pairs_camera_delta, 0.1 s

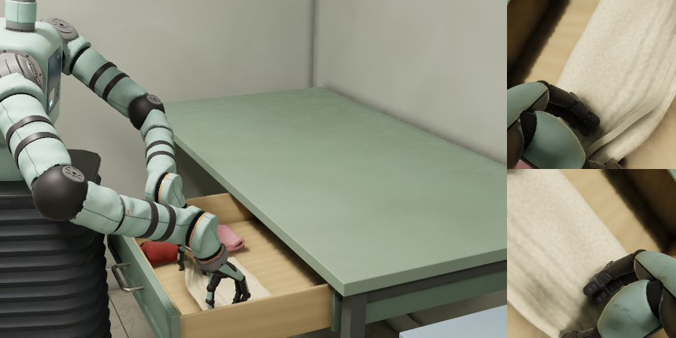R -62 282 1444, -17 95 24, 86 3 50, 41, tips 13 13 105, 17 66 105, 4 66 105. L -137 227 1603, -20 93 32, -98 -16 -14, 41, tips 12 -13 104, 18 -66 105, 3 -65 105. Base. Camera 1445, 0 -94 -33

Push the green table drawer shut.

R: position x=-2 y=-14 z=-6 grip=+1 thumb thumb_x=+0 thumb_y=+0 thumb_z=+0 index index_x=+0 index_y=+0 index_z=+0 middle middle_x=+0 middle_y=+0 middle_z=+0 | L: position x=-2 y=-15 z=-5 grip=-1 thumb thumb_x=+0 thumb_y=+1 thumb_z=+0 index index_x=+0 index_y=+0 index_z=+0 middle middle_x=+0 middle_y=-1 middle_z=+0 | base forward=+0 left=+0 turn_left=+0.0
